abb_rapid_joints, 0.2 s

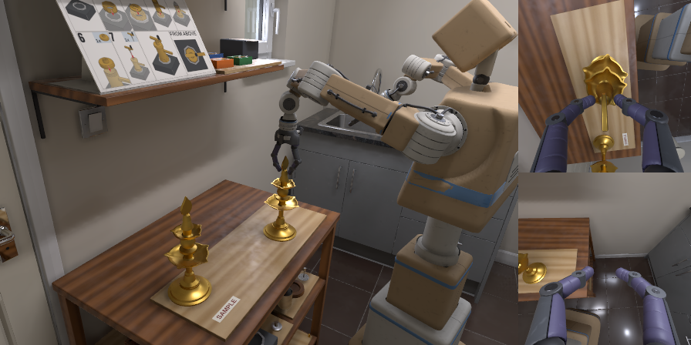R joints 108 38 -88 129 -84 -26 -99, 469 -201 1178, 70 13 -71, 18 -98 0, 33, tips 0 -25 146, 0 24 146. L joints 108 8 -119 62 -75 28 150, 488 195 1070, 0 0 -100, -99 -12 0, 27, tips 0 22 146, 0 -22 146. Torso joints 610. Base. Camera -232 1071 1550, 63 -66 -40, -71 -71 4
T_ROB_R: MoveAbsJ [107.9,37.9,-87.8,129.2,-84.3,-25.7,-99.4], vmax, fine, tool0;
T_ROB_R: g_MoveTo 32.6;
T_ROB_R: Set_thumb [0.0,-24.7,146.1];
T_ROB_R: Set_index [0.0,24.5,146.3];
T_ROB_L: MoveAbsJ [108.4,8.3,-118.7,61.6,-75.5,28.0,149.5], vmax, fine, tool0;
T_ROB_L: g_MoveTo 27.1;
T_ROB_L: Set_thumb [0.0,22.2,145.7];
T_ROB_L: Set_index [0.0,-21.5,146.4];
Set_torso [609.5];
Set_base [0.0,0.0,0.0];

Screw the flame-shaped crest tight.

T_ROB_R: MoveAbsJ [108.0,37.9,-87.8,129.2,-84.3,-25.6,-99.4], vmax, fine, tool0;
T_ROB_R: g_MoveTo 32.7;
T_ROB_R: Set_thumb [0.0,-24.6,145.5];
T_ROB_R: Set_index [0.0,24.6,146.3];
T_ROB_L: MoveAbsJ [109.9,7.9,-118.7,61.0,-76.8,29.5,155.7], vmax, fine, tool0;
T_ROB_L: g_MoveTo 26.9;
T_ROB_L: Set_thumb [0.0,22.3,145.7];
T_ROB_L: Set_index [0.0,-21.0,146.3];
